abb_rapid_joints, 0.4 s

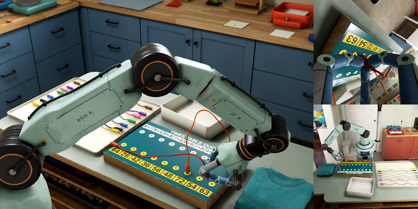R joints 48 48 75 29 89 -157, 364 -290 903, -8 67 -74, -9 73 68, 11, tips 0 -13 131, 13 6 132, -13 6 132. Torso joints 249. Base. Camera -496 -724 1669, 71 50 -49, 57 -82 -2
MoveAbsJ [48.1,48.4,74.9,28.5,89.3,-157.4], vmax, fine, tool0;
g_MoveTo 11.2;
Set_thumb [0.0,-12.6,130.9];
Set_index [12.7,5.8,131.6];
Set_middle [-12.8,6.1,131.5];
Set_torso [248.6];
Set_base [0.0,0.0,0.0];

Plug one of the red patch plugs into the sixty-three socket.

MoveAbsJ [45.8,54.0,66.4,29.9,91.0,-154.5], vmax, fine, tool0;
g_MoveTo 0.0;
Set_thumb [0.0,-13.6,131.9];
Set_index [6.3,5.2,127.7];
Set_middle [-5.8,5.1,127.5];
Set_base [0.1,-0.1,0.0];
